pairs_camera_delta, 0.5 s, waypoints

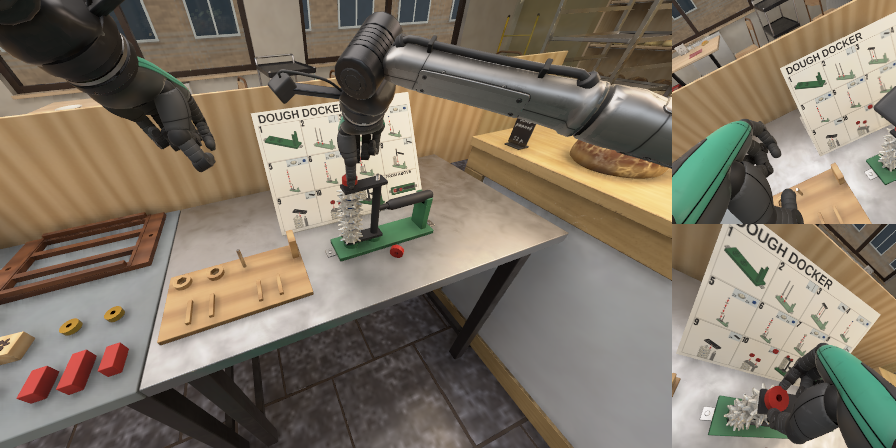R 28 -92 461, 4 77 64, 0 -64 77, 13, tips 16 27 124, 15 67 125, 6 45 70, -10 42 61, -22 41 55. L -170 -91 337, 29 67 68, 35 59 -73, 25, tips 16 -19 106, 16 -75 108, 7 -44 74, -10 -40 66, -21 -40 59. Base. Head 10 24. Camera 418, -5 -77 -64

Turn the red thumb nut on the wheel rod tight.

R: position x=+0 y=+0 z=+0 rotation rx=+0.2 ry=+0.0 rz=+0.4 grip=+5 thumb thumb_x=-12 thumb_y=-2 thumb_z=+0 index index_x=+11 index_y=+2 index_z=+0 middle middle_x=+0 middle_y=+0 middle_z=-1 ring ring_x=+0 ring_y=+0 ring_z=+0 little little_x=+0 little_y=+0 little_z=-1 | L: position x=+0 y=+0 z=+0 rotation rx=-0.1 ry=-0.1 rz=+0.6 thumb thumb_x=+0 thumb_y=+0 thumb_z=+0 middle middle_x=+0 middle_y=+0 middle_z=+0 ring ring_x=+0 ring_y=+0 ring_z=+0 little little_x=+0 little_y=+0 little_z=-2 | base forward=+0 left=+0 turn_left=+0.0 | head pan=-0.1 tilt=+0.0
